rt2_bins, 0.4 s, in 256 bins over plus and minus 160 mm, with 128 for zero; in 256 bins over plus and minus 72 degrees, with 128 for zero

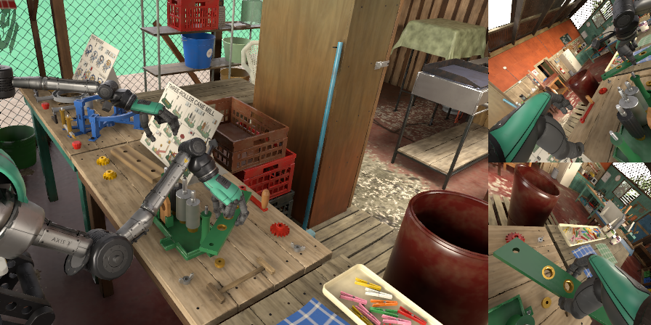R 592 -212 166, -1 -1 -100, 56 -83 1, 41, tips 15 21 124, 24 77 125, 6 77 125, -10 42 56, -22 41 52. L 595 170 255, 32 -27 -91, -70 58 -42, 65, tips 15 -7 125, 24 -87 126, 6 -87 125, -10 -40 66, -22 -39 60. Base. Camera 53 -905 840, 56 67 -49, 79 -60 8

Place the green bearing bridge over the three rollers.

0 126 181 158 129 128 157 184 128 128 128 128 128 128 128 128 128 128 128 128 128 129 127 128 128 128 128 128 128 80 128 128 128 128 128 128 128 128 128 128 128 128 128 128 128 128 128 128
